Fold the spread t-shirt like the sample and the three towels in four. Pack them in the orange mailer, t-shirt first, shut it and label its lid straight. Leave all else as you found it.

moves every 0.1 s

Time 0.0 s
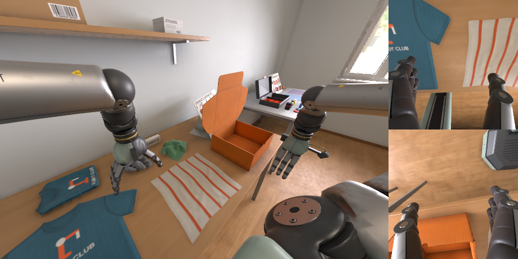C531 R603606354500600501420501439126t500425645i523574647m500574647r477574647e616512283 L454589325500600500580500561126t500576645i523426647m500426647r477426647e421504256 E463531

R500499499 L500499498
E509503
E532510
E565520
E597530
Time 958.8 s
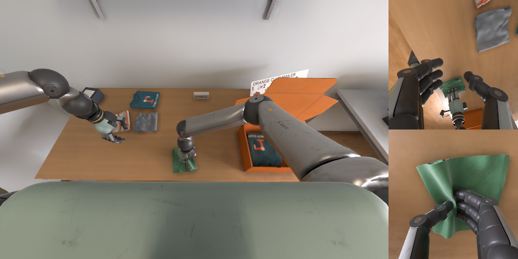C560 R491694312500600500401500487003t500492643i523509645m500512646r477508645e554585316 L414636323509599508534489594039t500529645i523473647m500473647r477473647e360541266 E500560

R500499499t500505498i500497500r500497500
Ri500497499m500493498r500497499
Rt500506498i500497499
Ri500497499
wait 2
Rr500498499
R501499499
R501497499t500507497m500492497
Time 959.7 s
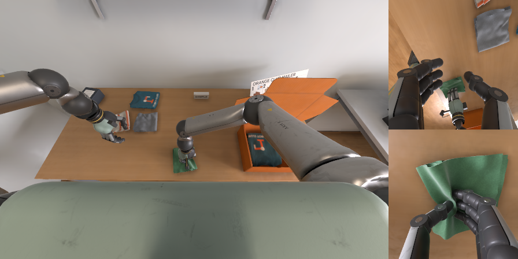C560 R491694312500600500401500487003t500492643i523507645m500512647r477507645e554585316 L414636323509599508534489594039t500529645i523473647m500473647r477473647e360541266 E500560

R500494500
R499492500r500498500
R499491499
R499490499e497492503
R499489499i500498499
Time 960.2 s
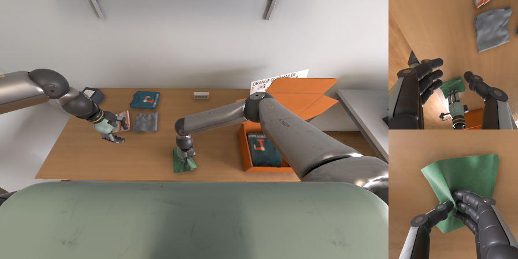C560 R490690312500600500401500487002t500492643i523507645m500512647r477506645e554583317 L414636323509599508534489594039t500529645i523473647m500473647r477473647e360541266 E500560

R498490499r500498499
R499492499
R500493499
R500495499m500492498
hold
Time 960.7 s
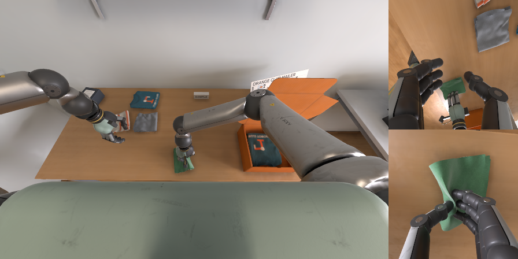C560 R489686312500600500401500487002t500492643i523506645m500512647r477505645e553580318 L414636323509599508534489594039t500529645i523473647m500473647r477473647e360541266 E500560

hold
hold
R501501499i500498500
R502504499
R503506499
R503507499
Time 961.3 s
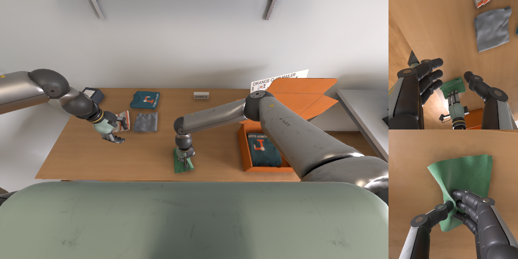C560 R490688312500600500401500487002t500492643i523505645m500512647r477505645e554581318 L414636323509599508534489594039t500529645i523473647m500473647r477473647e360541266 E500560

R503508499t500507497
R504509499
R504509499
R503508499
R502506499
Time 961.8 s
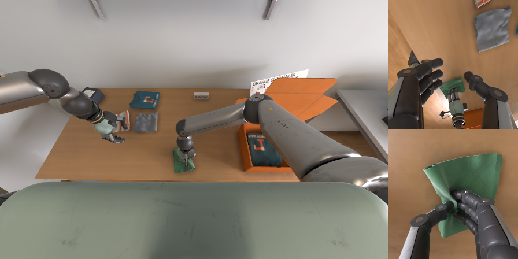C560 R491693312500600500401500487002t500492643i523505645m500512648r477505645e554584317 L414636323509599508534489594039t500529645i523473647m500473647r477473647e360541266 E500560

R502505499m500491497
R501503499
R501503499
hold
R501503499
Rt500504498i500501500m500493497r500500501
Rt500499500i500504501m500496498r500504501
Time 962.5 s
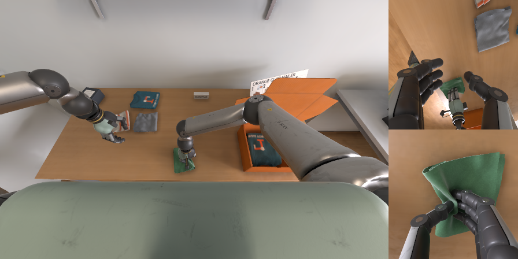C560 R491694312500600500401500487003t500493643i523505645m500513648r477505645e554585317 L414636324509599508534489594039t500529645i523473647m500473647r477473647e360541266 E500560

Rt500494502i500506502m500499499r500506502
Rr500506501
R501502499500500501500t500492502i500506501m500501499r500507501
Rt500493502i500504500m500501499r500503500
Rt500490502i500506500m500504499r500504500
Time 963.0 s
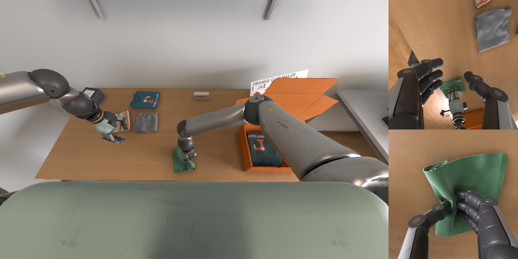C560 R491695312500600500401500487008t500487644i523512646m500513646r477513646e554585316 L414636324509599508534489594039t500529645i523473647m500473647r477473647e360541266 E500560

R501502499t500491502i500506500m500504500
hold
Rt500493501i500506501m500504501r500503501
Rt500494501i500505501m500504501r500504501
Rt500493501i500506501m500505501r500505501
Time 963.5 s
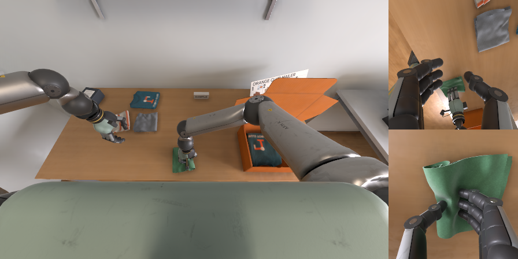C560 R491695312499600500401499487020t500479645i523518646m500517646r477516646e554585316 L414636324509599508534489594039t500529645i523473647m500473647r477473647e360541266 E500560

Rt500494500i500506500m500506500r500506500
Rm500506500r500506500
Rt500495500i500506500m500506500r500506500
Rt500494499i500506500m500506500r500507500
Rt500495500i500505501m500506501
